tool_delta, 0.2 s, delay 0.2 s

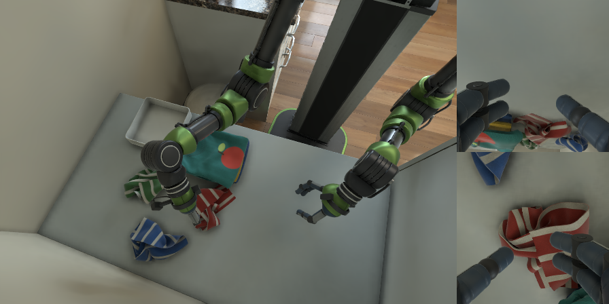R -141 728 113, 4 99 -11, -41 11 90, 35, tips 0 -27 145, 12 25 146, -12 26 147. L 191 764 134, -56 82 10, -18 0 -98, 44, tips 0 31 146, 12 -30 147, -12 -30 147. Base. Camera 831, -5 93 37, 100 5 0

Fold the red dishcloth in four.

R497502507501502516499i500500500m500499499 L500500500500500500499t500500500i500500500m500500500 B500500500
